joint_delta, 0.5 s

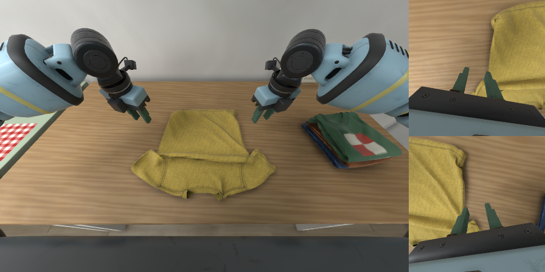R joints 119 41 -78 103 84 -94 40, 548 -191 903, 14 5 -99, 35 -94 0, 37. L joints 117 44 -75 104 84 -95 39, 543 210 906, 14 -5 -99, -34 -94 0, 36. Torso joints 333. Base. Head 0 52. Camera 213 0 1226, 62 0 -79, 0 -100 0

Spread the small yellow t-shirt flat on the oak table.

R489442494418466519536497 L490440494421464520537497 B500500500 E501500
